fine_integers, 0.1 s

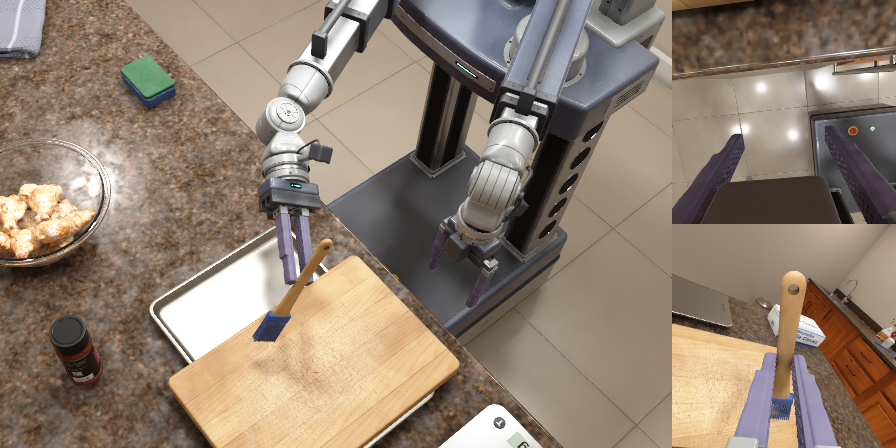R 705 286 183, 50 83 -22, 80 -36 47, 15. L 438 363 -1, 10 0 -99, -2 -100 0, 80. Camera 1087 748 1167, -40 -41 -82, -77 64 5
70457,28638,18323,-16062,-15485,-17233,1536,43753,36335,-128,31362,-328,1594,8000

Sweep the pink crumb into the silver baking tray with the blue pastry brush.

71264,31700,18616,-14832,-14436,-14807,38,43747,36342,-129,31364,-326,1589,8000
